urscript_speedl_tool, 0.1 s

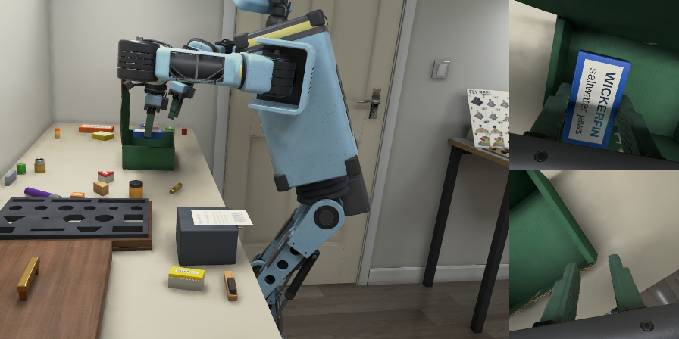R -262 300 1621, -25 97 4, 18 1 98, 31. L -307 322 1422, -14 99 -3, -19 0 98, 47. Base. Camera 434, 2 28 96, 100 -9 0

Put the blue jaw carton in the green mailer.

speedl(in_tool([0.000, 0.000, 0.000, 0.00, 0.00, 0.00]), a=5) # right
rq_move(183) # right
speedl(in_tool([-0.011, 0.012, 0.069, 0.00, 0.00, 0.00]), a=5) # left
rq_move(152) # left
set_base([0.000, 0.000, 0.00])
